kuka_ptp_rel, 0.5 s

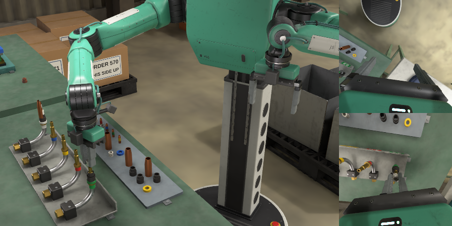R joints 79 23 -85 66 -100 86 -130, 732 -151 165, 1 0 -100, 13 99 0, 16. L joints 90 65 -76 131 99 -100 66, 426 282 331, 0 0 -100, 0 100 0, 110. Torso joints 739. Base. Camera 1501 606 884, -75 -47 -47, -52 85 -1

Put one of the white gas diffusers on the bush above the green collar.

R: PTP_REL {A1 -0.79, A2 -0.29, A3 -0.29, A4 -0.61, A5 -0.39, A6 -0.89, A7 -0.24}
R: GRIP(0.0)
L: PTP_REL {A1 -0.03, A2 -0.06, A3 -0.03, A4 -0.12, A5 -0.04, A6 0.00, A7 -0.07}
